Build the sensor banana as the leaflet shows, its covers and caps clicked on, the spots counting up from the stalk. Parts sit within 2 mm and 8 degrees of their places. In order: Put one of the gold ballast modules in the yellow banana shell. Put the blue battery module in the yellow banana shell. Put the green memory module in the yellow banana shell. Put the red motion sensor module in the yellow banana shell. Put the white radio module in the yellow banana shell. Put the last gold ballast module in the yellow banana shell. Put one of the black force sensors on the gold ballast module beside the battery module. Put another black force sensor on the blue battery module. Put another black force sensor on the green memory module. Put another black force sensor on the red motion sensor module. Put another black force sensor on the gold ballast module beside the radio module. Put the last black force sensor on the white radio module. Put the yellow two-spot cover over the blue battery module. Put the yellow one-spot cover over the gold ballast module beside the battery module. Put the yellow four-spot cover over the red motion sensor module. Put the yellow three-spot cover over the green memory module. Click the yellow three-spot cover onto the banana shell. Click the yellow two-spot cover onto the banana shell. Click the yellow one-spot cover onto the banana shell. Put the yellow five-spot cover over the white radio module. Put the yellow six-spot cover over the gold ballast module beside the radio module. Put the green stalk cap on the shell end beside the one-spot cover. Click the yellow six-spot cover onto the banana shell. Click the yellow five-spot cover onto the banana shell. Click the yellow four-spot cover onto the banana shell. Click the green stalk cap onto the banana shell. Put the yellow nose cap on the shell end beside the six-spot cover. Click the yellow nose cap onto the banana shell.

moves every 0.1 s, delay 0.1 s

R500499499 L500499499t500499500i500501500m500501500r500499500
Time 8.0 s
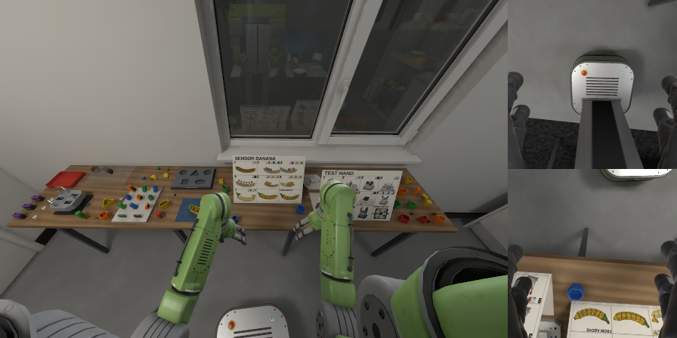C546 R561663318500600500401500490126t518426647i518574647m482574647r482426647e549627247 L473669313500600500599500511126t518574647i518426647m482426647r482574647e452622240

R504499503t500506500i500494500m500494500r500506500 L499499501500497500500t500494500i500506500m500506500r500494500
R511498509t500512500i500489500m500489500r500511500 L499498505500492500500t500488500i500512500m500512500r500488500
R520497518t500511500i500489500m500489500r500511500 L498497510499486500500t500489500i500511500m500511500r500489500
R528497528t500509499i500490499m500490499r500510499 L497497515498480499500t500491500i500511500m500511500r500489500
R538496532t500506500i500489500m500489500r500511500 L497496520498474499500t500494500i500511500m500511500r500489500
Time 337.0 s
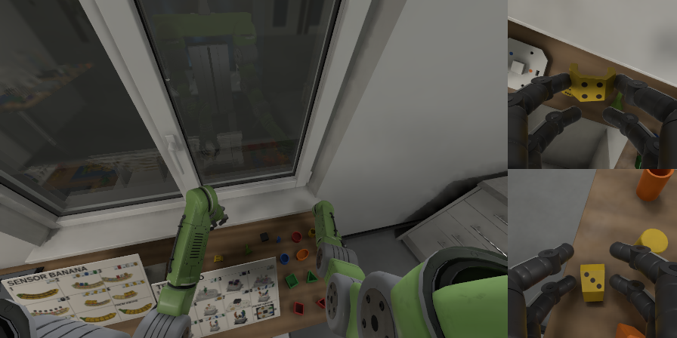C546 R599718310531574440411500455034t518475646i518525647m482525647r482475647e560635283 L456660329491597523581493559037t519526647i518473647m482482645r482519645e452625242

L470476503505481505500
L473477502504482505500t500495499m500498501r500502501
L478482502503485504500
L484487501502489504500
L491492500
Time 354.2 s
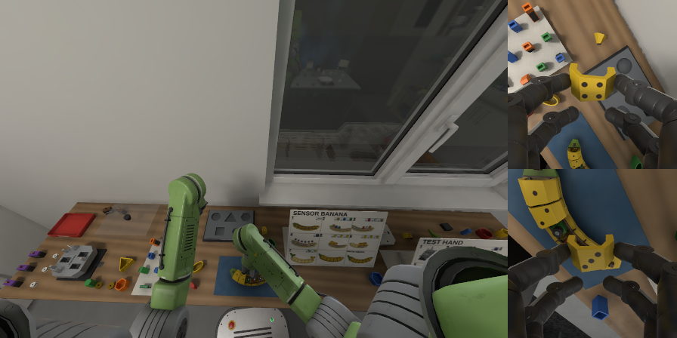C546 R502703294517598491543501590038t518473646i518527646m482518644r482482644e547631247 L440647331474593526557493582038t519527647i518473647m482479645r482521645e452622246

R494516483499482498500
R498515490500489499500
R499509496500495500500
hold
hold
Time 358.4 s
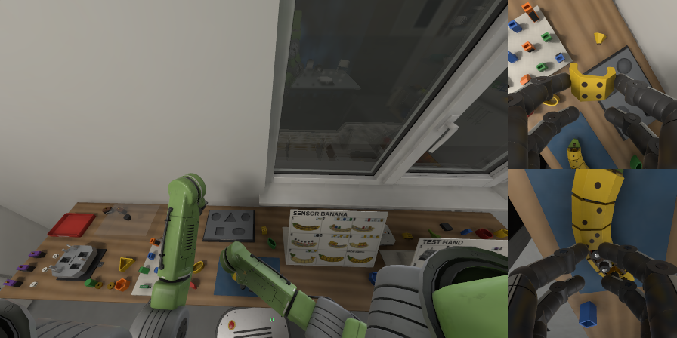C546 R499710287522597494520501598005t518491647i518512647m482516646r482485646e546632247 L440647331474593526557493582038t519527647i518473647m482479645r482521645e452622246

R501500499t500505500i500494500m500496500r500504500
R501503499t500503500i500494500m500496500r500504500
R500507499m500496500r500504500
R500508499i500496499m500496500r500504500
R500508499m500496500r500504500
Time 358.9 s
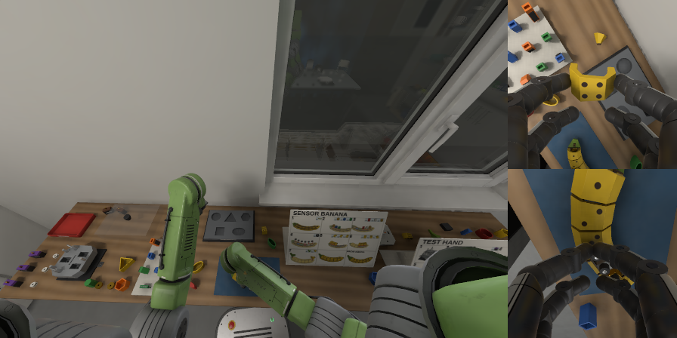C546 R499711288522597494520501598000t518494647i518507648m482510646r482491646e546633247 L440647331474593526557493582038t519527647i518473647m482479645r482521645e452622246

R501511498m500496500r500505500
R502513498i500498499m500498500r500501500
R503513498t501509496i500487494m500489495r500511494
R503512499t501517491i500475487m500478487r500522487
R503504499t501522487i500467480m500471481r500529481
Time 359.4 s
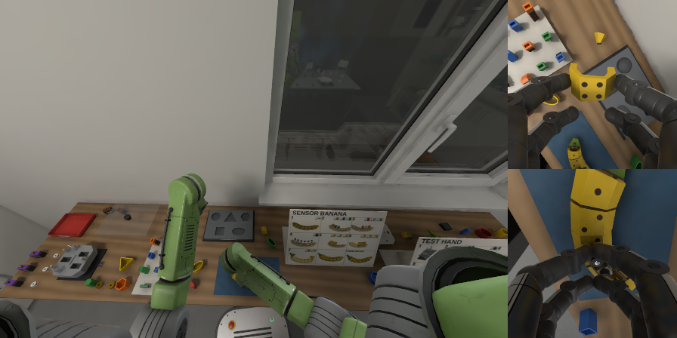C546 R498713289520598495520501598000t517495646i518507646m482506646r482495646e545633248 L440647332474593526557493582038t519527647i518473647m482479645r482521645e451622247

R501496499
R490493502
R480494504
R484501502
R493508500
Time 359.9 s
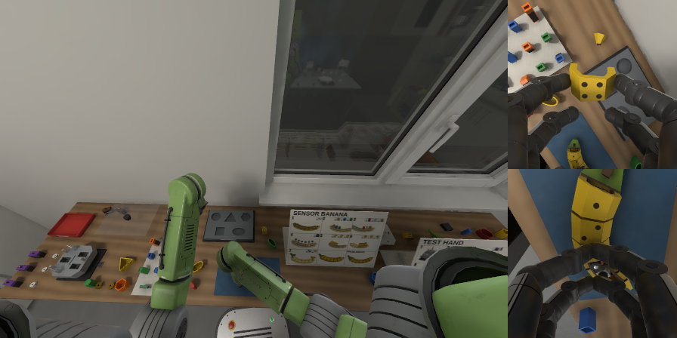C546 R493711289522597494520501598000t518496646i518505646m482505645r482496645e541633250 L440647331474593526557493582038t519527647i518473647m482479645r482521645e452622245

R499511499
R502512499
R503512499
R503510499
R502503499i500469481
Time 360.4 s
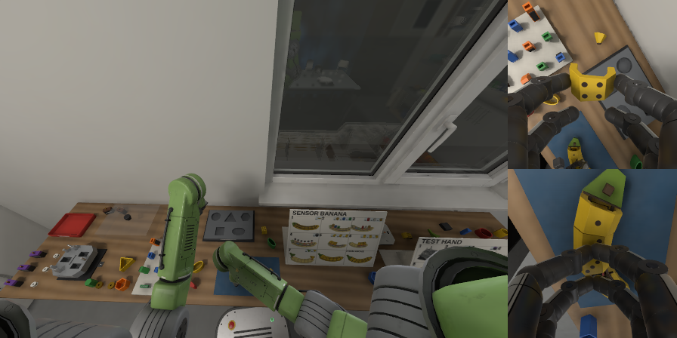C546 R491713290520598495520501598000t517496645i518505645m482505645r482496645e540633252 L440647332474593526557493582038t519527647i518473647m482479645r482521645e451622247

R500496500
R491493504
R482494508
R486501505
R494508501
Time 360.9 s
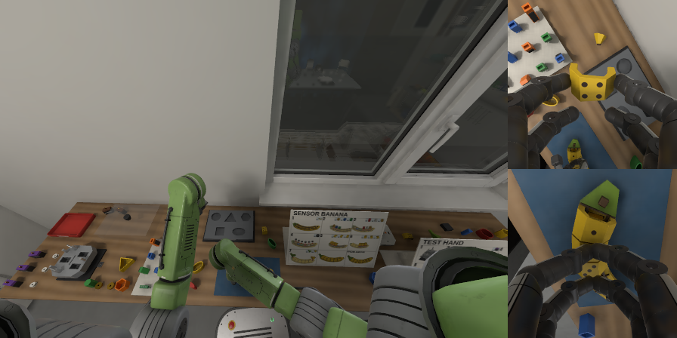C546 R487711291522597494520501598000t518496646i518505646m482505645r482496645e535632253 L440647331474593526557493582038t519527647i518473647m482479645r482521645e452622245

R499511500
R501512499
R503512499
R503511499
R503506499
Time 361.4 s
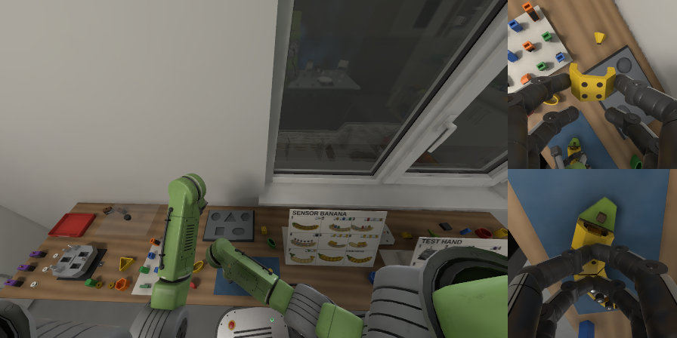C546 R485713293520598495520501598000t517496645i518505645m482505645r482496645e534633255 L440647332474593526557493582038t519527647i518473647m482479645r482521645e451622247

R503500499
R502492499
R501485499t501521488i500470481m500473483r500527483
R501483499t501510493i500482489m500485490r500515490
R502487498t501488500i500508499m500509500r500490500
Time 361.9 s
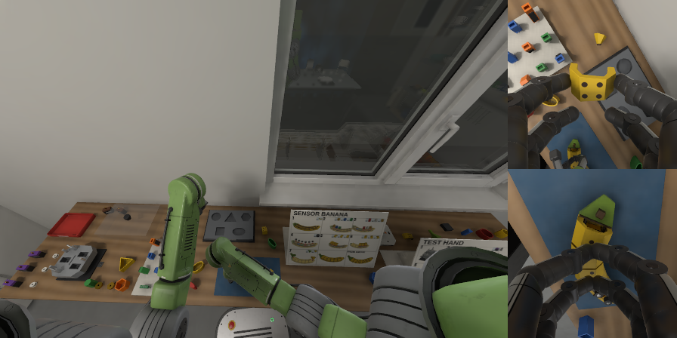C546 R486708291522597494520501598000t518496646i518505646m482505645r482495645e536631253 L440647331474593526557493582038t519527647i518473647m482479645r482521645e452622245

R501493498t500475501i500526501m500526502r500473502
Ri500529502m500527503r500472503
R500500500t500482500m500520501
Rt500492500m500509500r500491500
hold
